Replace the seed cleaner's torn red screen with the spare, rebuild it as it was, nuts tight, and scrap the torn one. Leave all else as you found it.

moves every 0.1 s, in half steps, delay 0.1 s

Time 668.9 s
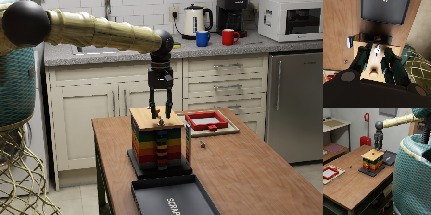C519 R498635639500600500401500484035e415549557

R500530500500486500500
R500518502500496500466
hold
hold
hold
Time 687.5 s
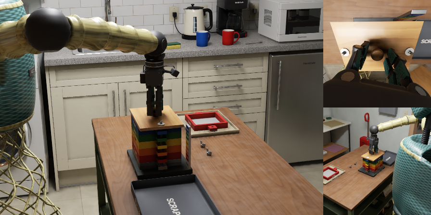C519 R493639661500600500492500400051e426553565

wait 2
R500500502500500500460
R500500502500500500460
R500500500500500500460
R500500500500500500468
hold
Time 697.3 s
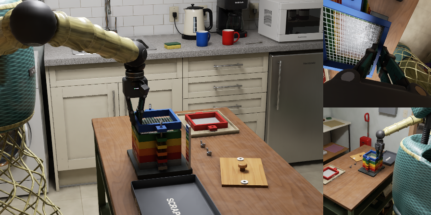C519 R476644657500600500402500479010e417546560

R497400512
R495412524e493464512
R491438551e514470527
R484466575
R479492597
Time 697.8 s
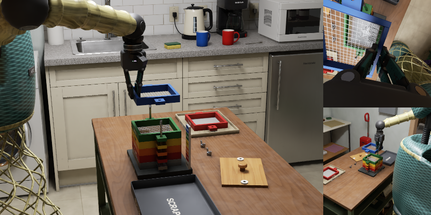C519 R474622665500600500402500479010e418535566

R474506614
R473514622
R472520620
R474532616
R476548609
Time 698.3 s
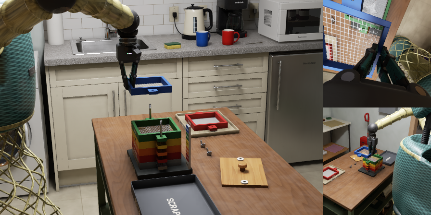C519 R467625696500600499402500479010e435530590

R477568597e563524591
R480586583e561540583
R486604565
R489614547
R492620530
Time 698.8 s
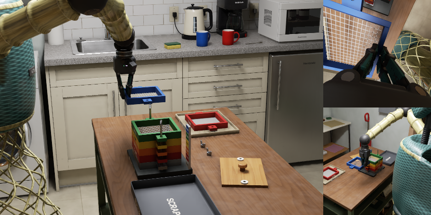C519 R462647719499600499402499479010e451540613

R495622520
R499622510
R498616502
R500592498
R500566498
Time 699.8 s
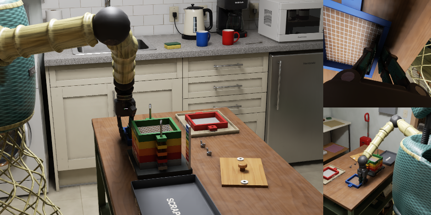C519 R461687723500600500402500479030e461561624

hold
R500500500
hold
hold
R500484500e497498490
R500464500e493484484
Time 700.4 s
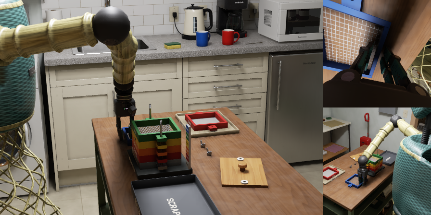C519 R461686723500600500402500479030e461561623

R500436498
R502410496
R505394480
R510394457
R516408431
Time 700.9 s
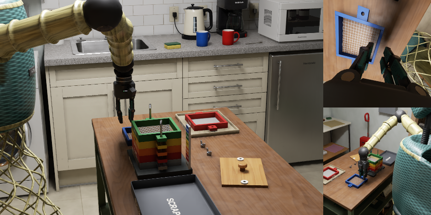C519 R462662718501600500402501479030e453546613

R521426411
R524446395
R526460388
R526466386e434498391
R526466384
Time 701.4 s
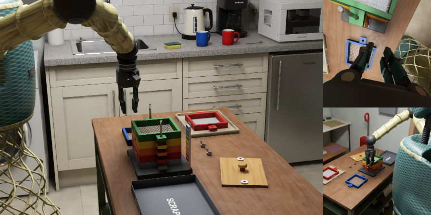C519 R469647690501600501402501479030e437539585

R526466384
R526468388
R521484405
R518504423
R513530445498498502500
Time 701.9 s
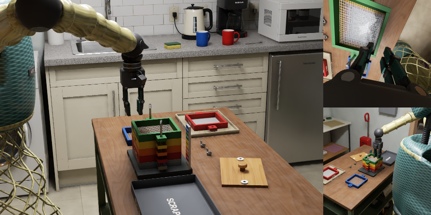C519 R475641662500600501402501479030e420541564

R510548465
R505556484
R502552496
R498536500
R498520500500500498470
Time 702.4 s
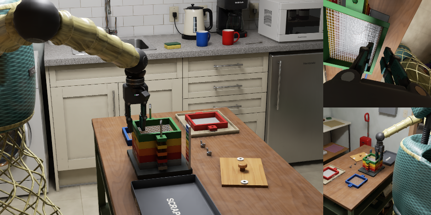C519 R476654657499600500403499478030e421547563

hold
hold
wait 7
R500498502
hold
hold
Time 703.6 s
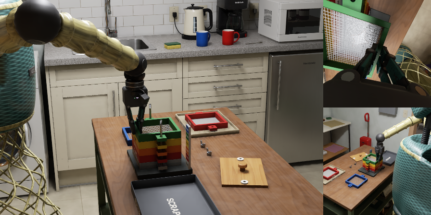C519 R476655657500600500403500478010e421547563

hold
R500484502e496500496
R500464502
R500432502
R500406502
R500394502
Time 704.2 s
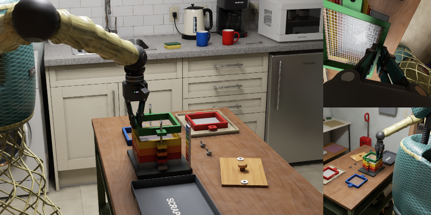C519 R476644658500600500402500478010e417542562

R498402506
R497430522
R492460542
R486482573
R477492599500502500500e551480561
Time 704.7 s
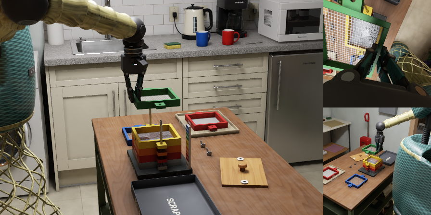C519 R475626664500600500403500478010e417533567

R472498616
R472500620
R473506622
R472516620
R474536614
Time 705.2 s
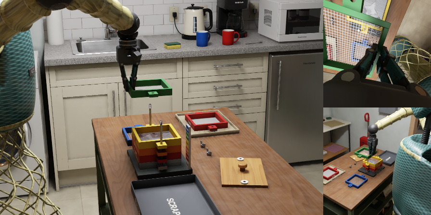C519 R467626695500600499402500479010e434527591

R478558603
R481582585
R486602567
R489614547
R492620530
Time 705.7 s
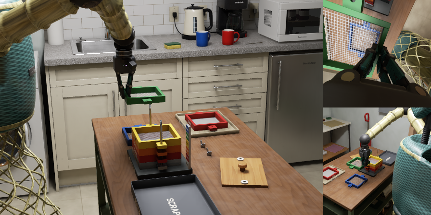C519 R462647719499600499402499478010e450535615

R495620516
R498614506
R500594502
R500568498
R500538498
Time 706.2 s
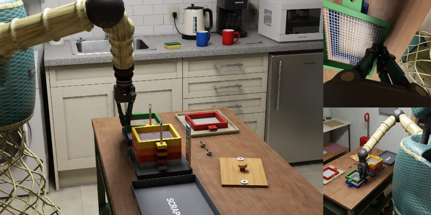C519 R461676723499600500402499479010e458551624

R500518498500500498520
R500506500
R500502500500500500500
hold
hold
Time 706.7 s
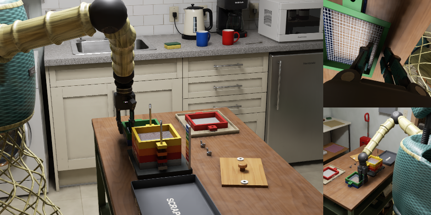C519 R461680722500600500402500479030e459552625

hold
R498484500
R500466500e491482486
R500436500e485468479
R502412496
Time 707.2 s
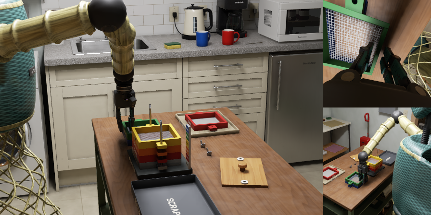C519 R461675722500600500402500479030e457548622

R505394482
R508392466
R513400441
R520418419
R523444401
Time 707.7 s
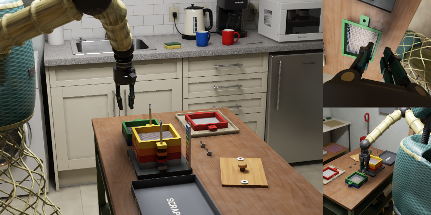C519 R464647713500600500402500479030e445533604

R526464390
R528482384
R528492380
R526502380
R526506384
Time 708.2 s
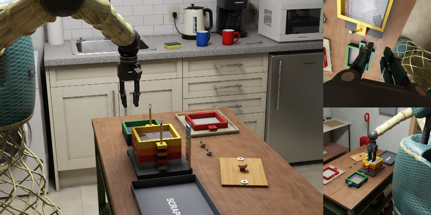C519 R471640682500600501402500479030e428535577

R523520399e452532429
R520538419
R515562441
R510576461
R505572480
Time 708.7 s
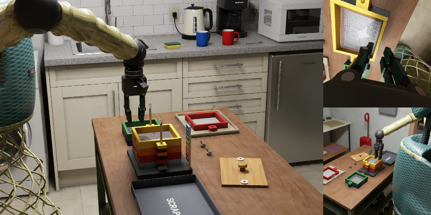C519 R476650659500600500402500478030e421544564

R502556494
R498534500
R498516502500500500470
R498506502
R500502500
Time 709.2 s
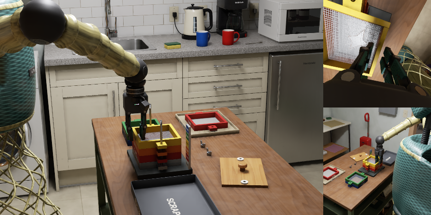C519 R476661658500600500402500479024e424548565

hold
hold
hold
R500484502
R500464502
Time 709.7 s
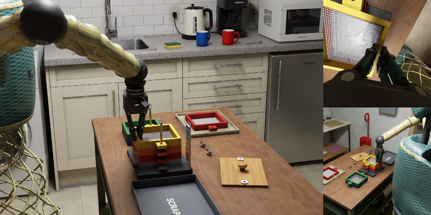C519 R476660658500600500402500479010e423548565

R500432500
R500404500
R500386502
R498382506e466456492
R497396518
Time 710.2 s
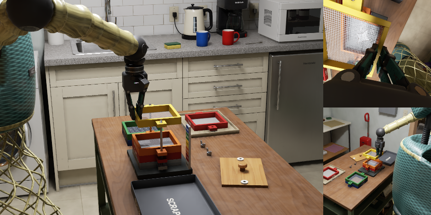C519 R476635658500600500402500479010e415537563

R494416534
R487444561
R481468587
R476488607
R474500618
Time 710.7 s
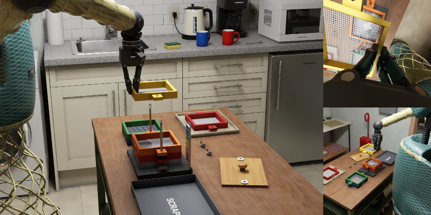C519 R472622676500600500402499479010e421527575

R473506622
R474512620
R474528616
R476550607
R479574593
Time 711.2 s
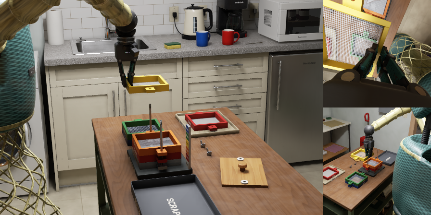C519 R465628708499600499402499479010e437523602

R482592575
R487606555
R490614539
R495618524
R497614514
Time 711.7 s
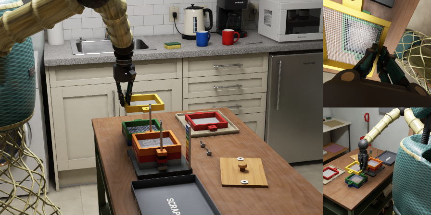C519 R462657722499600500402499479010e452535621

R498592504
R500566498
R500538498
R500520498500500498520
R500508500
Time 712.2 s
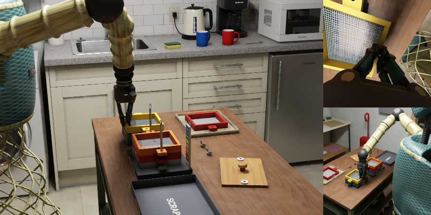C519 R461673723500600500402500479015e457545626

hold
hold
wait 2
R500484500
R500466500
R500438500
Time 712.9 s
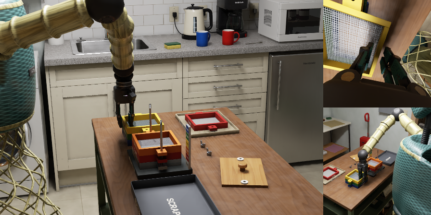C519 R461671723500600500402500478030e456542625

R502416496
R505410484
R506422464
R513446437
R521468415
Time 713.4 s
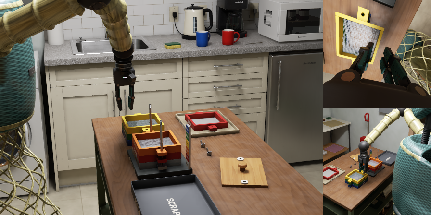C519 R463650717500600500402500478030e447531612

R524484397
R526492388
R526496382e448516395
R526498382
R526502382
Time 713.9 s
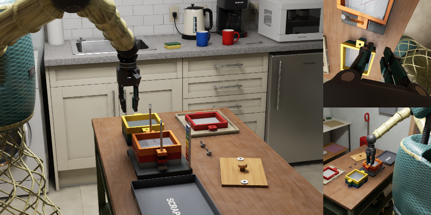C519 R469647688500600501402500478030e433534584

R526506386
R523520403
R518536425
R513560445
R510576463
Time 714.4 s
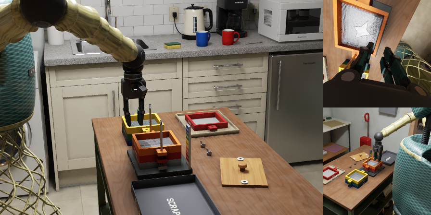C519 R475653662500600501402500478030e423541568

R505572482
R502556494
R500534500
R500516502500500500470
hold
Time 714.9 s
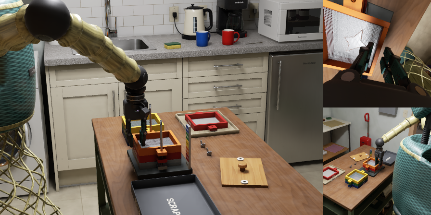C519 R476668658500600500402500478030e427547568

hold
hold
hold
hold
R500484500
R500464500
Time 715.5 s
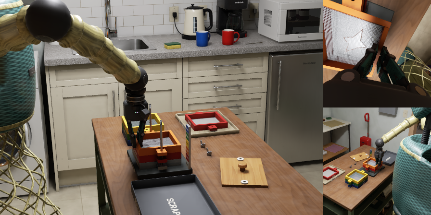C519 R476667657499600500402499479010e426546568

R500430502
R500400502e463458484
R500382500e457454482
R500378500
R500390502
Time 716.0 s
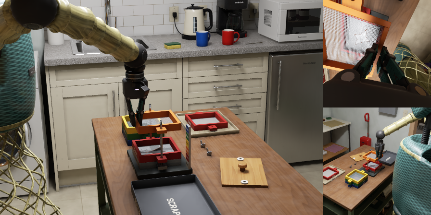C519 R476641657500600500402500478010e417535565

R498412506
R495444520
R492470540
R486490573
R479496601
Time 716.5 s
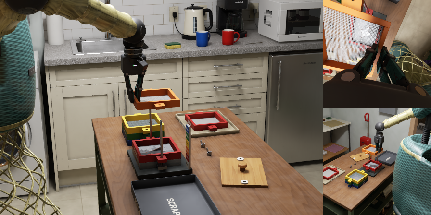C519 R474627666499600500402499479010e417527570

R472498618500500498500
R471500622
R471504622
R473512622
R474530618
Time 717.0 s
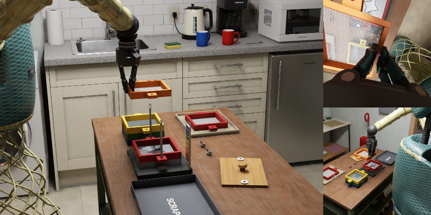C519 R467629699500600499402500479010e433520596

R476552609
R481576591
R484594571
R489608547
R493610526
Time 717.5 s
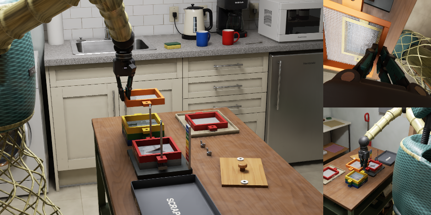C519 R462650721499600499402499479010e448528621

R497592512
R500568502
R500540500
R500520498500500498520
R500508500
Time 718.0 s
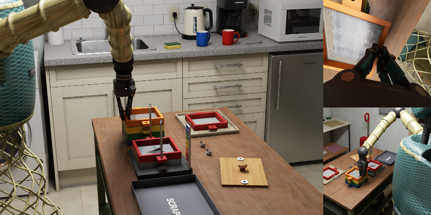C519 R461667723500600500402500479013e454537627

R500502500500500500500
hold
hold
hold
R500484500
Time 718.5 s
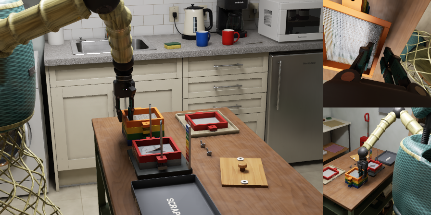C519 R461667723500600500402500479030e454537627

R500466500
R500442498
R502426494
R505432478
R510452457
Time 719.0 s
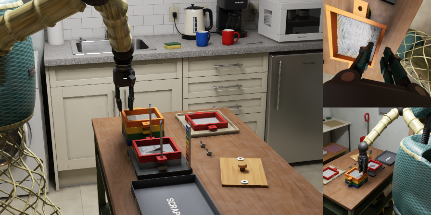C519 R462652721500600500402500478030e449529620

R518474427
R523490405
R524498389
R526500384
R528500382
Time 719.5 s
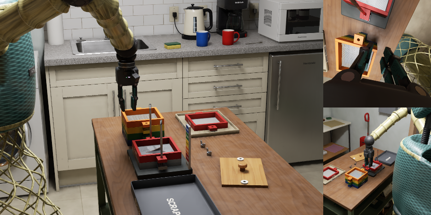C519 R468648695500600500402500478030e438529596

R526502382
R526508384
R524516391
R521532409
R516552431
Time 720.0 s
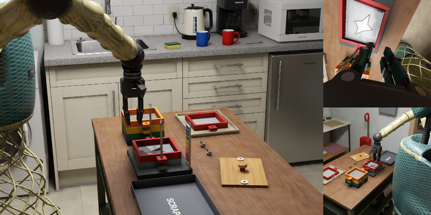C519 R474652665500600501402500478030e425535573

R512576455
R509590473
R503580488
R500558498
R498534502
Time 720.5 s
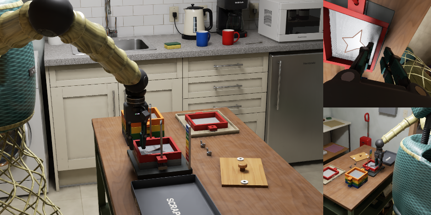C519 R476672657500600500402500479030e429545572

R498516502500500500470
R500506500
hold
hold
hold
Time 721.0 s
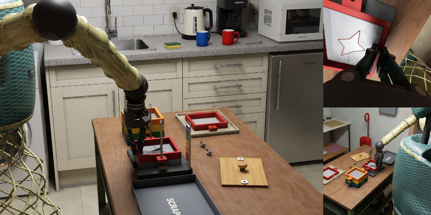C519 R476675657500600500402500479010e430547572

hold
R498484502
R500464502
R500430502
R500402502e461458480
R500382500
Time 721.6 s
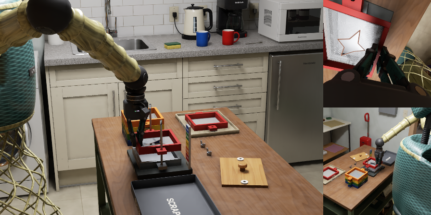C519 R476661658500600500402500478010e424540570

R500378500
R502378500
R502384498
R503408486
R508436468
